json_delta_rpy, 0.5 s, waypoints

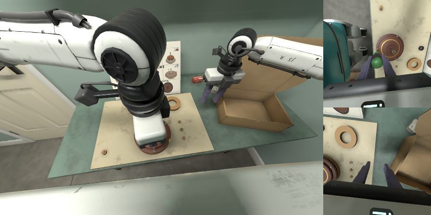R 456 -267 130, 1 0 -100, 1 -100 0, 50. L 265 13 214, 0 0 -100, 99 15 0, 32. Base. Camera 143 -7 531, 59 -5 -81, -9 -100 0

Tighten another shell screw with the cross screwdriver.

{"right": {"position": {"x": 0.0, "y": -0.2, "z": 1.0}}, "left": {"position": {"x": 0.0, "y": 0.0, "z": 6.0}, "rotation": {"roll": 0.0, "pitch": 0.0, "yaw": 37.0}, "grip": 0.18}, "base": {"forward": -0.4, "left": 0.0, "turn_left": 0.0}}
